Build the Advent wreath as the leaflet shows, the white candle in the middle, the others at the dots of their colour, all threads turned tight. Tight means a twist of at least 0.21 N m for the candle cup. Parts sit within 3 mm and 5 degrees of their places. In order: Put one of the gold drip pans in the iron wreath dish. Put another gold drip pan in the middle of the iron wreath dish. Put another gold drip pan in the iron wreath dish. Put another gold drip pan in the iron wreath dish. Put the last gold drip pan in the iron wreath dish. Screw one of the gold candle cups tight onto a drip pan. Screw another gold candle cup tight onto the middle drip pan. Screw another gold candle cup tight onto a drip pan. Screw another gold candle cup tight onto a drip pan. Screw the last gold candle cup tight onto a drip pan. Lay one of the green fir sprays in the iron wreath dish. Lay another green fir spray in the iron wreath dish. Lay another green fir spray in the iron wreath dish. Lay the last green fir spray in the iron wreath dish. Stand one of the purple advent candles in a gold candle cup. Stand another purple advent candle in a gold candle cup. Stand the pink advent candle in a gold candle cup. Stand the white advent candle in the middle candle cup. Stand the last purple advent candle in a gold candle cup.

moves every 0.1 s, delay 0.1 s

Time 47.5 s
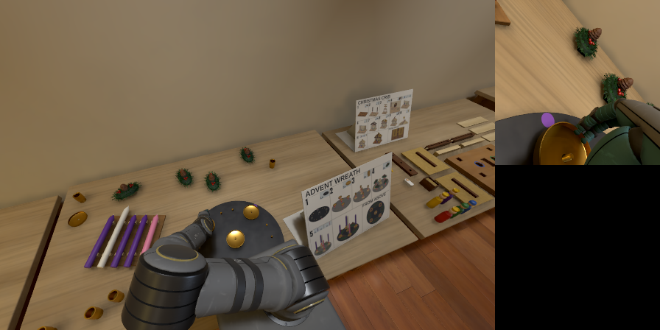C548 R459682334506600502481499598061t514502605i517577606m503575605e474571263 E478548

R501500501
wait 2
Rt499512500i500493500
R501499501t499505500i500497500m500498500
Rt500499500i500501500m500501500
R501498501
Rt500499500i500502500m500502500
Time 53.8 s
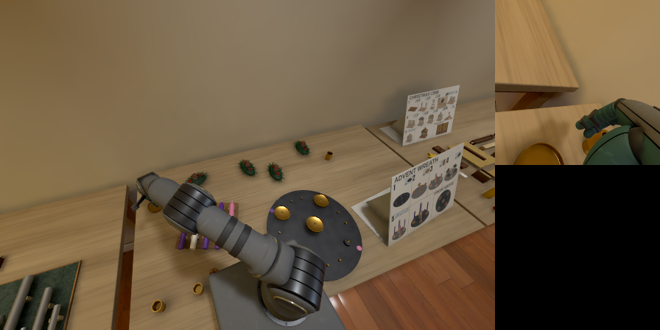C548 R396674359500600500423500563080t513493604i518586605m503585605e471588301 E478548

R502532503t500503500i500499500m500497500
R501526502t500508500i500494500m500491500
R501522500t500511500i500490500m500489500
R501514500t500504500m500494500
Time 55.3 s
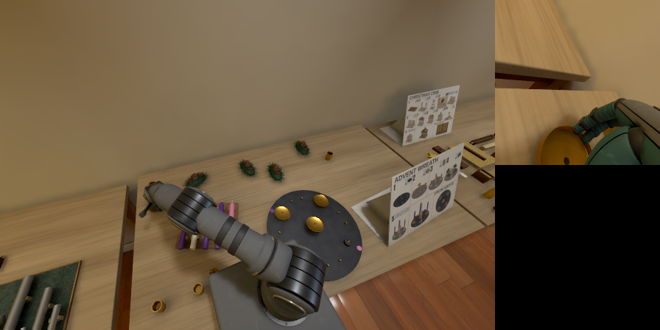C548 R398685360500600500422500563061t513503605i518577606m503577605e470595303 E478548

R552456496499485500500
R559457497500481500500
R555463499500480500500
R545473501500483500500
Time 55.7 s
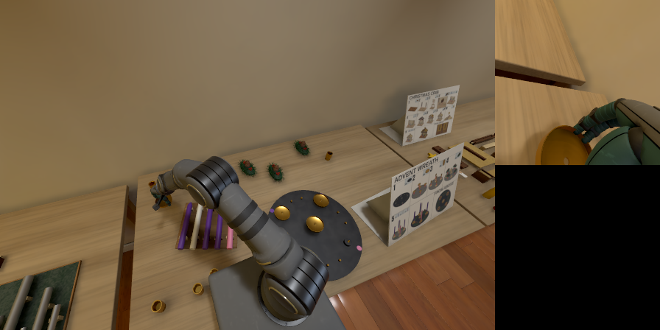C548 R413672359500600500414500551061t513503605i518577606m503577605e482578310 E478548

R531482501500487500500
R518490501
hold
hold
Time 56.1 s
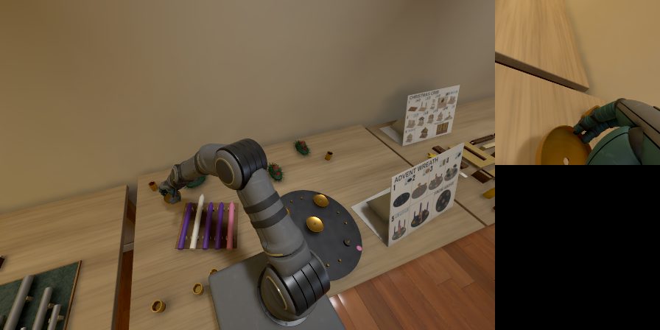C548 R422667359500600500408500539061t513503605i518577606m503577605e497570316 E478548

hold
hold
hold
B498498495
B494495486
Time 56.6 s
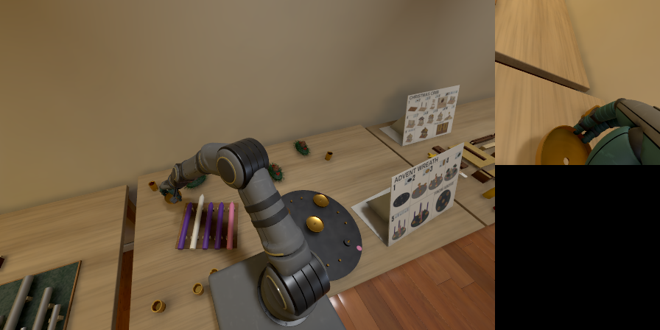C548 R422667359500600500408500539061t513503605i518577606m503577605e498570317 E478548

B488492475
B483488464
B478485455
B475482446
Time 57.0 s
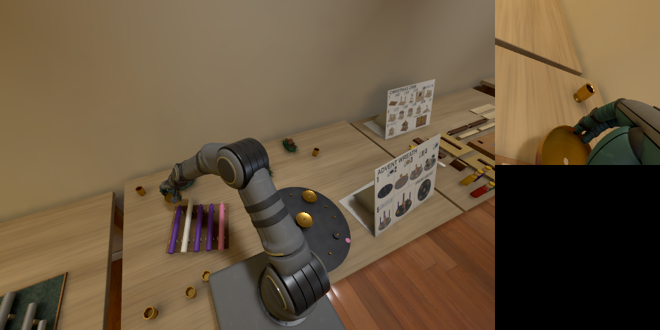C548 R423667359500600500408500539061t513503605i518577606m503577605e496570317 E478548

B471480438
B467477431
B464476425
B462475421
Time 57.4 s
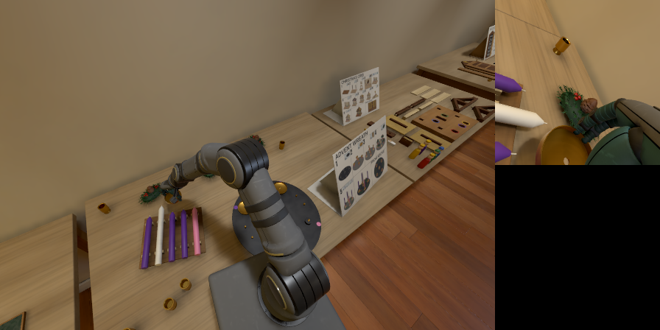C548 R423667359500600500408500539061t513503605i518577606m503577605e494570317 E478548

B461474418
B460473417
B459473416
B460474417
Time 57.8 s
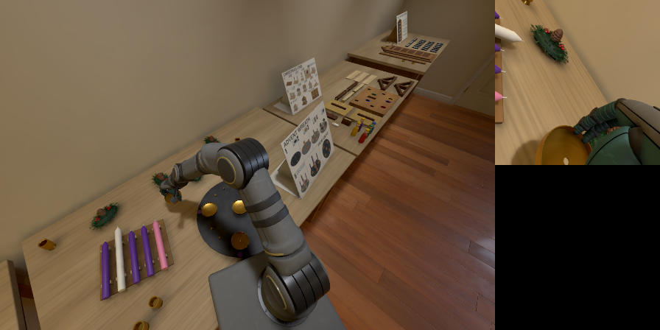C548 R422667359500600500408500539061t513503605i518577606m503577605e494570317 E478548

B462475420
B464476424
B466477430
B469479436
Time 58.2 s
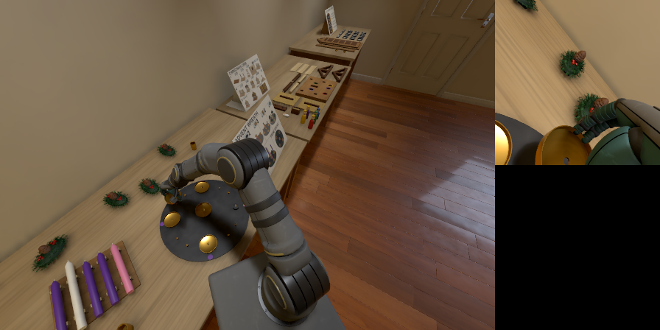C548 R422667359500600500408500539061t513503605i518577606m503577605e494570317 E478548

B473482444
B478485452
B483487462
B487490472
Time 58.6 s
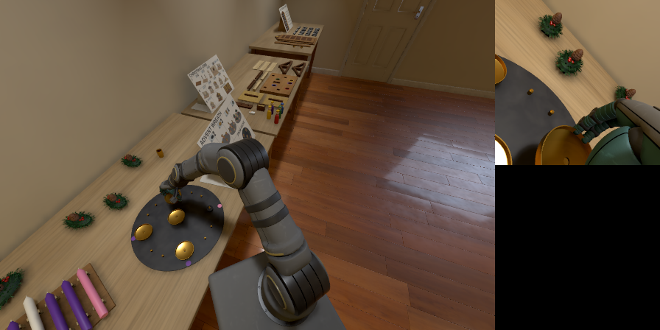C548 R422667359500600500408500539061t513503605i518577606m503577605e496570317 E478548

B492494483
hold
hold
hold
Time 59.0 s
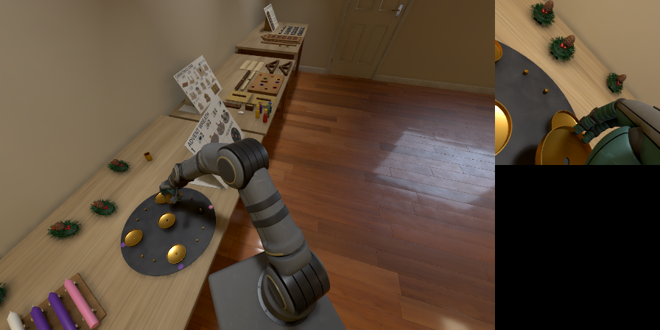C548 R422667359500600500408500539061t513503605i518577606m503577605e498570317 E478548

hold
R503499500t499515500i499493500m502492500
R511498500500496500500
R523498500500492500500
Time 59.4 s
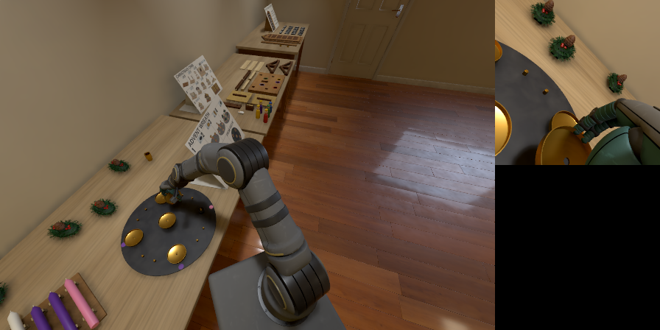C548 R423667359500600500408500539061t513503605i518577606m504577605e498570317 E478548

R541503497500487500500
R555509493500482500500
R559517489500482500500
R556522486500483501500
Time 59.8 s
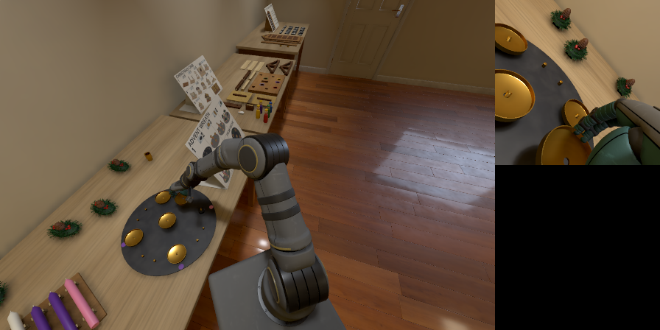C548 R435668358500600500403500525061t512503605i518576606m504577606e508569321 E478548

R544524486499487501500
R531522487499491501500
R518515492t501515500m500492499
hold
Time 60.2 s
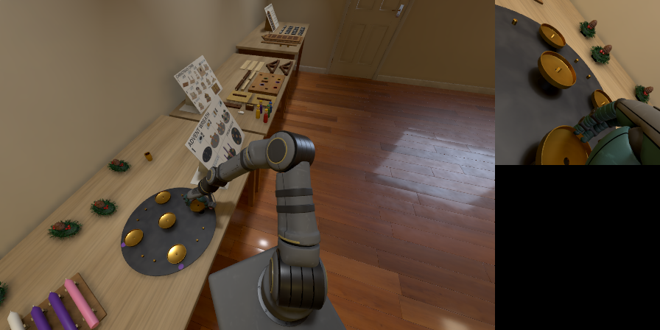C548 R448676353499600500401499512061t512503605i518576606m504577606e524573327 E478548

hold
hold
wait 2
R500501500
R501502499
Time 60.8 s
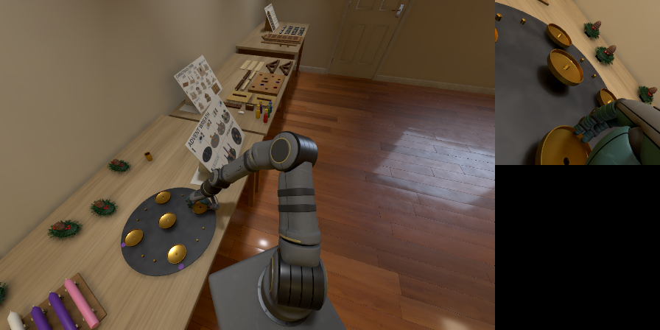C548 R450677353499600500401499511061t513503605i518576606m504576605e526575328 E478548

R501504499
R501506499
R500507500t502516499m500493499
R500507500
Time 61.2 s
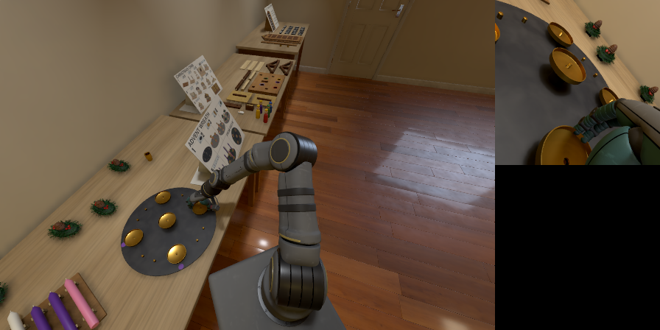C548 R450679352499600500401499511061t513503605i518576606m504576605e526575329 E478548

R500507500
R501507500
R501507500t499515500
hold
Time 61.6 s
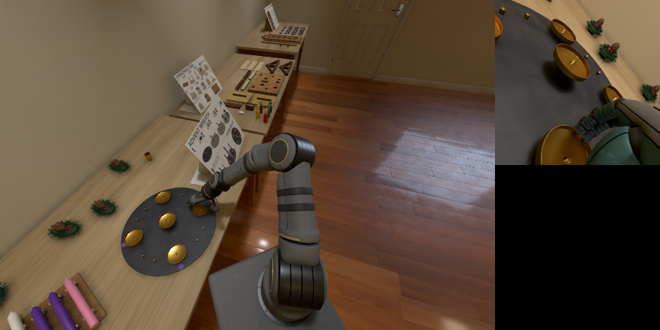C548 R450681352500600500401500511061t514503604i518577606m503577605e526577330 E478548

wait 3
Rt500507500i500496500m500496500
R500499501t501500500i500499500m500499500
Rt500499500i500501500m500501500
R500498501t500499500i500502500m500502500
Rt500498500i500503500m500503500
Rt500498500i500503500m500503500
